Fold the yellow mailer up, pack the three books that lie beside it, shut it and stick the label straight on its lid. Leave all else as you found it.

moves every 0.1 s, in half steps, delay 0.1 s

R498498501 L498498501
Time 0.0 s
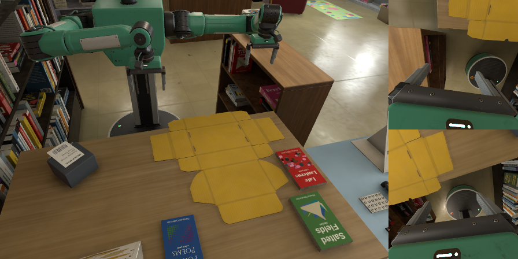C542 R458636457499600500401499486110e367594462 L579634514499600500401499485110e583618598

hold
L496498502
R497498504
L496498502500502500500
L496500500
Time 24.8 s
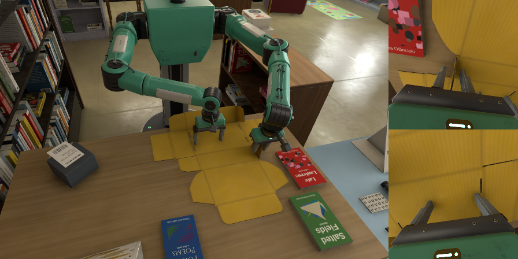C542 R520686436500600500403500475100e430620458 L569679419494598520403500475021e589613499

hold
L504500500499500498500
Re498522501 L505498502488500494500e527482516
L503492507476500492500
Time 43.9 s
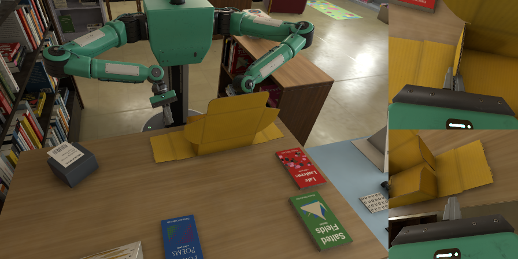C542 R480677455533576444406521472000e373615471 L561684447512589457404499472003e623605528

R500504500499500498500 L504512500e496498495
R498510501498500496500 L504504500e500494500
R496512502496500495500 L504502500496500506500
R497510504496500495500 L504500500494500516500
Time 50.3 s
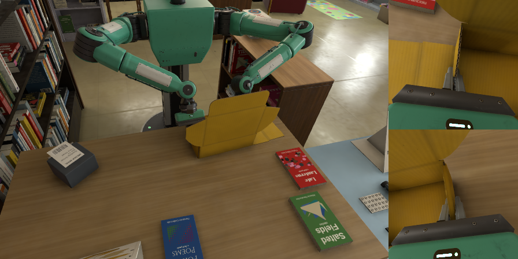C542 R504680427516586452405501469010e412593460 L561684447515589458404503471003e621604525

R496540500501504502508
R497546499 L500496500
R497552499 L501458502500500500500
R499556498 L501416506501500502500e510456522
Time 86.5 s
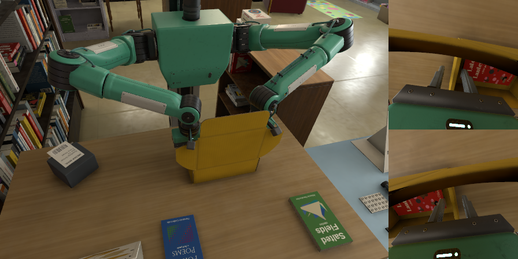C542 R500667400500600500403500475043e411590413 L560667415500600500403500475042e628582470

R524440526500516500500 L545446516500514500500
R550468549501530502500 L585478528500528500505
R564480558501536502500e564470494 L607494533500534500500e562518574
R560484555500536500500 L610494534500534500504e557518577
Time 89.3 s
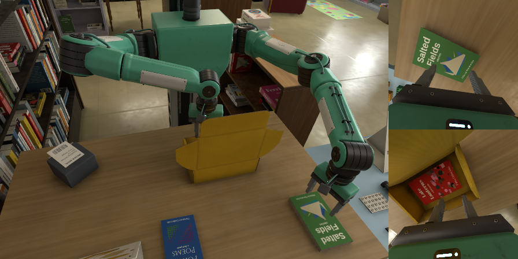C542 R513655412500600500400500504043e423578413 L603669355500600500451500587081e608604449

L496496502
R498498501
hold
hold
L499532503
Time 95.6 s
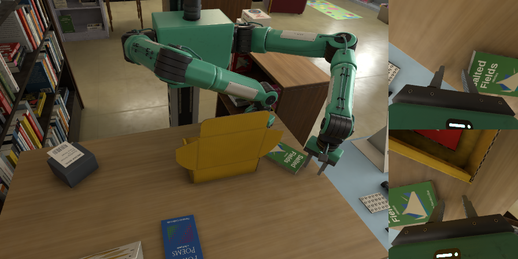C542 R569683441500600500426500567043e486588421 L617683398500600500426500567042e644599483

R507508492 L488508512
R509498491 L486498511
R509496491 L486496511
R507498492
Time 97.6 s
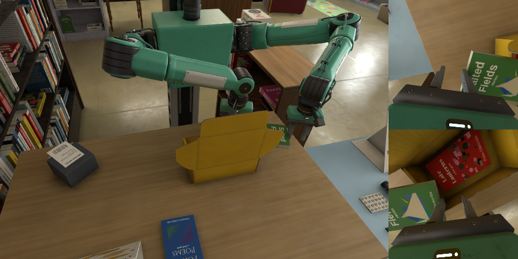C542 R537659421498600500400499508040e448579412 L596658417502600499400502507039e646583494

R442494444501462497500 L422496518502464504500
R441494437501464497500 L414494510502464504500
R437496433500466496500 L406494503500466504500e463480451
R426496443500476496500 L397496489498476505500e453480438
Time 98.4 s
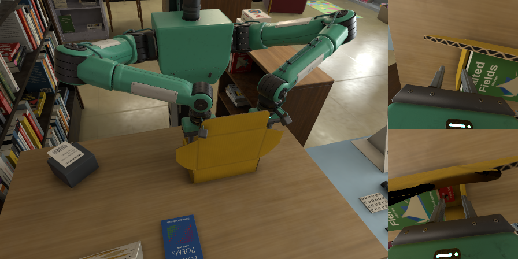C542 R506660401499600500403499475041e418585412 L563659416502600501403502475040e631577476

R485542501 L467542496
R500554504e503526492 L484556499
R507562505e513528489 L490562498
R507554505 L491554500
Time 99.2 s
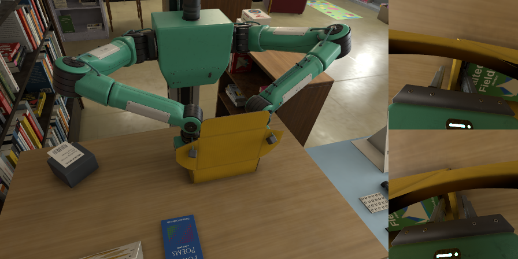C542 R501680400499600500403499475041e414594411 L558679415501600500403501474040e626586466

L491502500
hold
hold
R499490503 L499490503
R494478501 L506478504e504490509
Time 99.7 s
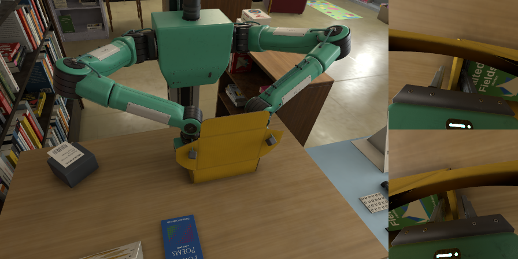C542 R501681400499600500403499475041e414595410 L558680415501600500403501474040e626587466

R494452501 L506450504e509476518
R495426503 L504426505e505468520
R497406504 L502408504e505460524
R491404500500500500504 L502404504498502501500e506462526
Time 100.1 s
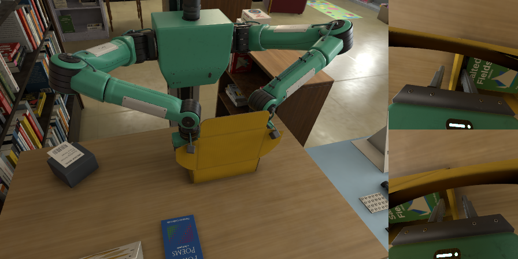C542 R500669400500600500403500475043e410588413 L560669416500600500403500475042e628579471

R455436489 L510430506493512503500e521480534
R414472479501502497505 L519460511486524509503e540502545
R395492475 L524478513481528511500e548514554
R390494475501500497505 L522478514479528512500
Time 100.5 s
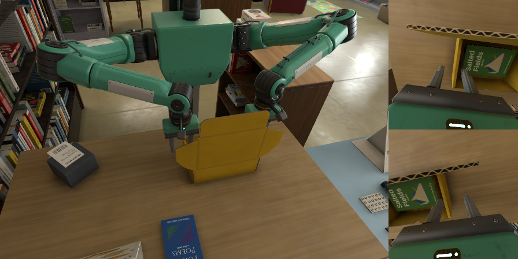C542 R490658398501600500403501476051e400586418 L562656417497600494401496484045e633577478

R393494476501500497500e413518546 L523478516480528510500
R395492475501502497504e421516549 L523478516480528510503
R400494473e431518546 L523478516481530511500
R416498467500502500509e450520535 L523478516481530511500
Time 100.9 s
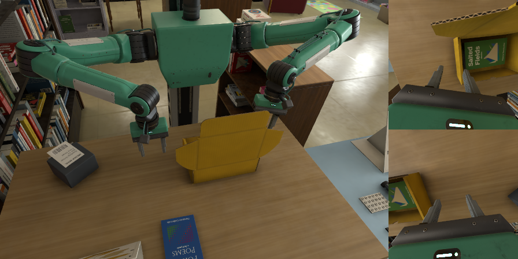C542 R467657392504600501403504476060e380590429 L567652419486597481401487506048e643580491

R472506447502502499500e502510495 L523478516481528511500
R532516423501502497508e553500457 L523478516481528511500
R564524412 L526478512481528511500
R566524411499500498508 L523480511481528511505
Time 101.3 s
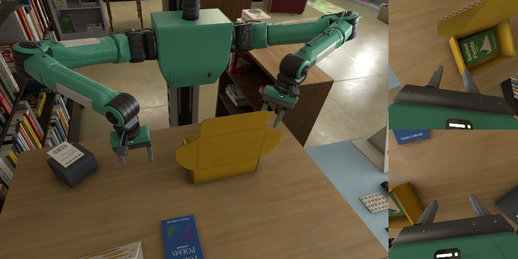C542 R460658380506600502403506477077e379592429 L572647422472592472407481530048e652587505

R563522414 L516478501478528510500
R563522414498502496508 L512480492480528510503
R564522412498502496500e596518451 L510482484481528511500
R563524410498502496508e603520455 L512484483481530511503
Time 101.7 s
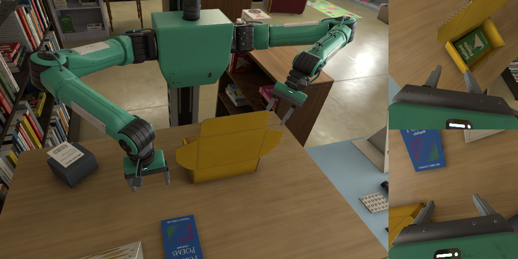C542 R473663361507600502403507478093e396595417 L576643422458585466417480552056e656594514

R564522412e609528459 L513482485479530512500
R565522413498500496509e616536464 L511480486479528512500
R565522413e627538472 L511480486481528511500
R560520418498502496500 L511480486480528510505
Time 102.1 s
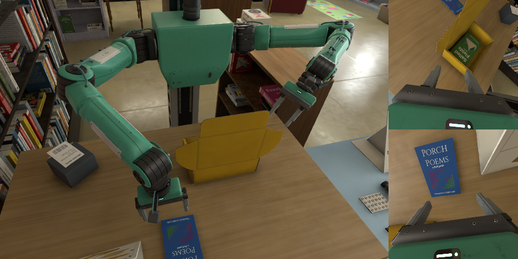C542 R487669339509600503403510479110e425602407 L579639418442574466435483574059e658601518

R538512450 L511480486478528510500
L509480487479530512503
L507478488481530511500
R499498503 L507480488480528510503
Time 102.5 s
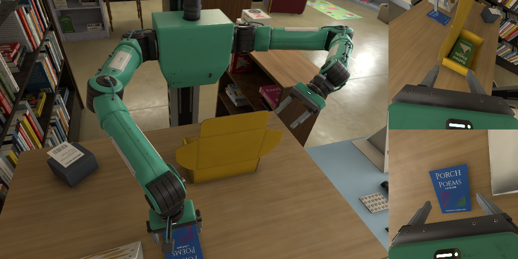C542 R494672330510599503403511479110e435606406 L582635415429563470454490588067e659605517

L512482488480528510500
L511482481481526511500e494512469
L501476455486518509500e486502443
L491476435495510503500e479490428
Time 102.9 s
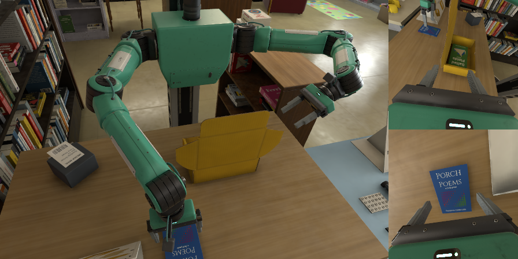C542 R494672330510599502403511479110e436606406 L584631411420555476471499596070e658607513

L490484452e482492444
hold
L499496503
hold
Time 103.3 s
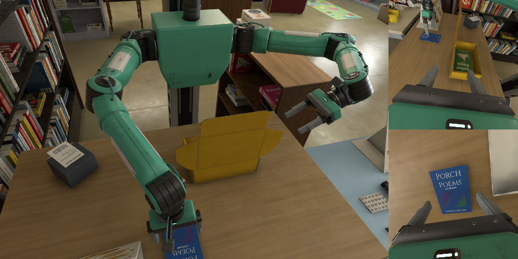C542 R494672330511599502403511479110e436606406 L583628402418553479475500597070e655606504

hold
R498500501
hold
R499498503
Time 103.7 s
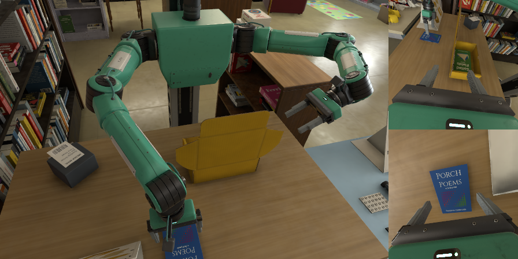C542 R494672330511599502403511479110e436606406 L583628402418553479475500597070e655606504

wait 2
L498498501
hold
R497514504
R497538504
R496554502500498500500
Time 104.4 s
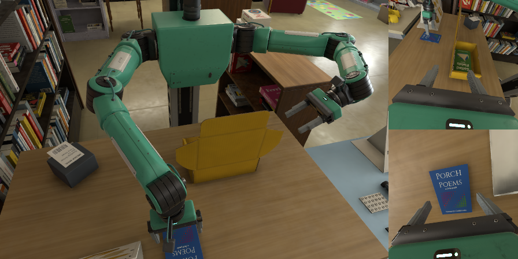C542 R494676330510599502403511479110e436608405 L583628402418553479475501597070e655606504

R498550501
R502536504
R507518505 L499498503498500501500
R510506506
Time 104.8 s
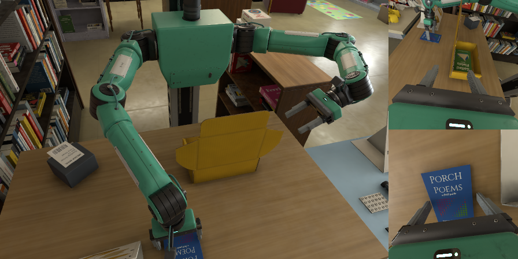C542 R495685330510599502403511479110e437613405 L583628402418553478475501597070e655606504

R514500506
R512502506501500502500
R506504504498500505500
R501506502496500506500
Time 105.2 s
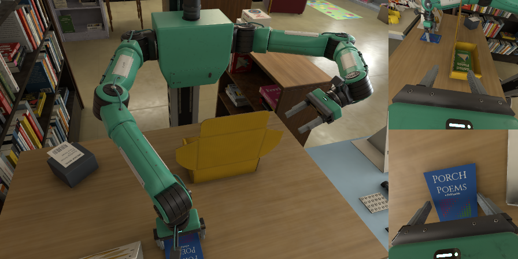C542 R497685331508600502403509479110e439613405 L583628402418553478475501597070e655606504

R499506503499500507500
R496508502499500507500
R496508502497500508500
R496506502498500505500
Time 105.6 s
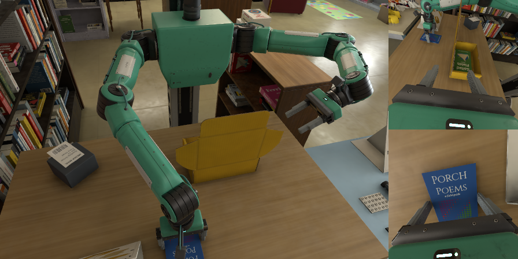C542 R497686331502600501402502479110e443613405 L583628402418553478475501597070e655606504

R496504502
hold
hold
R496504502499500498485
hold
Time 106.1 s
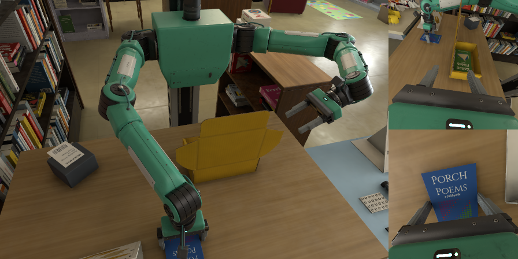C542 R497686331499600500402500479110e444613405 L583628402418553478475501597070e655606504

hold
hold
R495492504
R492470506
R476446520500500500500
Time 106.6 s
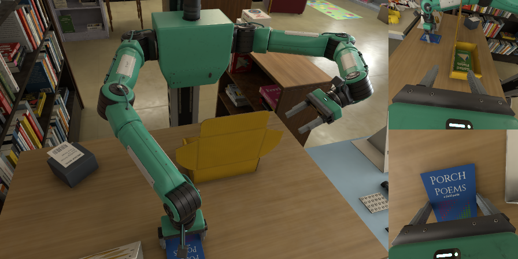C542 R497686331500600500402500479104e443612405 L583629402418553478475501597070e655606504

R454434547
R434436565
R426444573e391446522
R425450576
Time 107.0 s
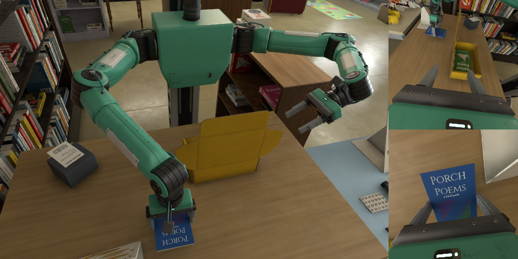C542 R487673341500600499402499479104e426602407 L583628402418553478475501597070e655606504

R428452577503502501500 L498498501
R429456579503508501500
R432460584502514499500
R438468592502522499500
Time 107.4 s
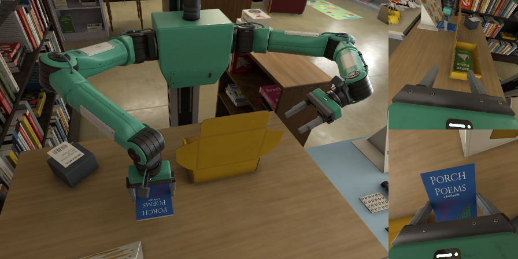C542 R472664358500600499402500482104e403593415 L583628402418553478475501597070e655606504

R451476601502528499500e424482545
R467482602503534501500
R479488599503536501500
R494492589503538501500
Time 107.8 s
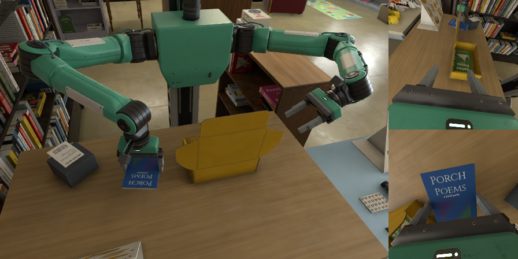C542 R463659379500600499400500504104e385589425 L583628402418553478475501597070e655606504

R510496575502540499500
R521498567500540500500e502486504
R526498563500538500500e506486499
R534498557502538499500e520486490
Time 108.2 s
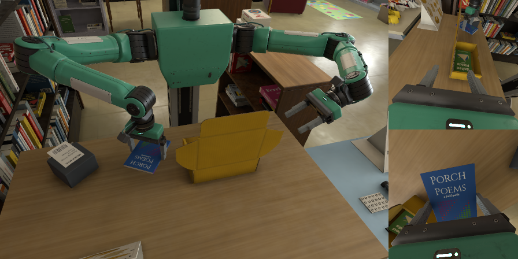C542 R467659396500600499407500536104e381587429 L583628402418553478475501597070e655606504

R548498544502538499500e537482480
R559498534500538500500
R562498532500538500500
R561498530500538500500
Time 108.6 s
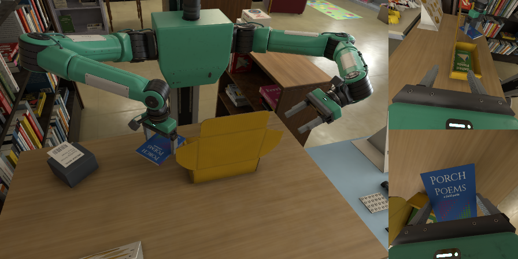C542 R477659403500600500419500559104e387583426 L583628402418553478475501597070e655606504

R562498528502538499500
R567498523502538499500e567480474
R573498518499538498500e575478475
R576498515497538499500e580482477
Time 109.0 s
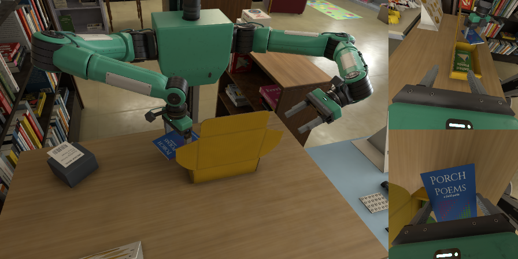C542 R491659408499600501439499579104e400580420 L583628402418553478475501597070e655606504

R575498513500538500500e581488479
R582498509502536499500e588492480
R592500502499532498500e595496481
R595508499499526498500e599502484
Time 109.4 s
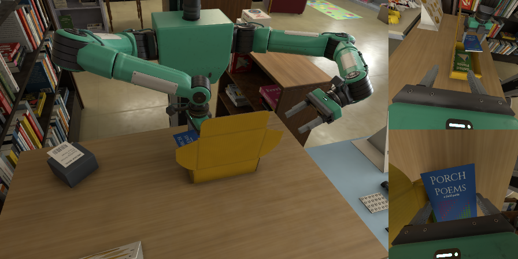C542 R512659410499600500466499594104e424576414 L583628402418553478475501597070e655606504

R589516495499518498500
R571530495499510498500
R543546497499504498500 L496498502
R517558498
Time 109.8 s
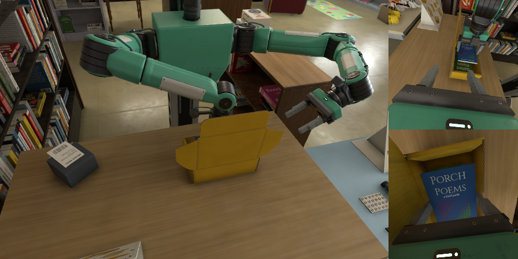C542 R527664409500600500475499597104e438578412 L583628402418553478475501597070e655606504

R502558499
R498550501
R498536501
R498522501
